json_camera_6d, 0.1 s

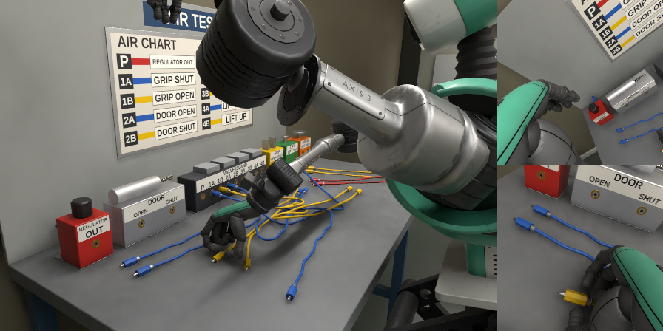R -63 195 779, -22 97 -6, -82 -15 55, 17, tips 17 24 106, 17 68 108, 6 43 74, -10 41 66, -22 39 60. L -87 -252 599, 0 96 26, 83 14 -54, 96, tips 15 12 123, 21 -106 124, 4 -106 125, -13 -107 122, -28 -104 102. Base. Camera 404, 0 -96 -27
{"right": {"position": [-0.063, 0.195, 0.779], "rotation": [-0.530, -0.172, -0.830, -0.820, -0.147, 0.554], "gripper": 0.017, "thumb": [0.017, 0.024, 0.106], "index": [0.017, 0.068, 0.108], "middle": [0.006, 0.043, 0.074], "ring": [-0.010, 0.041, 0.066], "little": [-0.022, 0.039, 0.060]}, "left": {"position": [-0.087, -0.252, 0.599], "rotation": [0.555, -0.221, 0.802, 0.832, 0.145, -0.536], "gripper": 0.096, "thumb": [0.015, 0.012, 0.123], "index": [0.021, -0.106, 0.124], "middle": [0.004, -0.106, 0.125], "ring": [-0.013, -0.107, 0.122], "little": [-0.028, -0.104, 0.102]}, "base": [0.000, 0.000, 0.000]}

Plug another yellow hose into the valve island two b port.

{"right": {"position": [-0.063, 0.203, 0.782], "rotation": [-0.531, -0.173, -0.830, -0.819, -0.147, 0.555], "gripper": 0.017, "thumb": [0.017, 0.024, 0.106], "index": [0.017, 0.066, 0.108], "middle": [0.006, 0.043, 0.073], "ring": [-0.010, 0.041, 0.066], "little": [-0.021, 0.039, 0.060]}, "left": {"position": [-0.087, -0.252, 0.600], "rotation": [0.555, -0.221, 0.802, 0.832, 0.145, -0.536], "gripper": 0.096, "thumb": [0.015, 0.012, 0.123], "index": [0.021, -0.106, 0.124], "middle": [0.004, -0.106, 0.125], "ring": [-0.013, -0.107, 0.122], "little": [-0.028, -0.104, 0.102]}, "base": [0.000, 0.000, 0.000]}
